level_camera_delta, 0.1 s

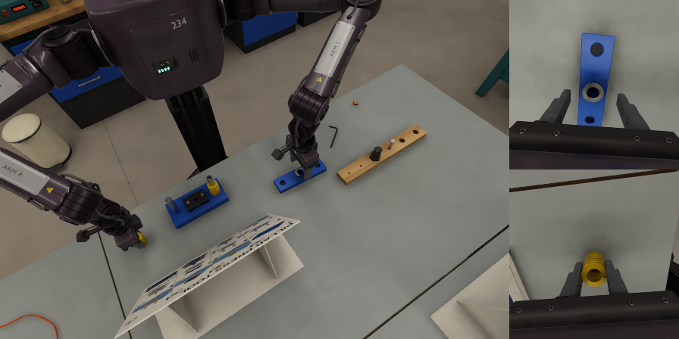R -427 821 279, 0 100 0, -50 0 86, 32. L 79 795 494, 0 100 0, -46 0 89, 69. Base. Camera 856, -7 85 53, 100 9 0

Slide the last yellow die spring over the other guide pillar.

R501489501500500500468 L500500500 B500500500
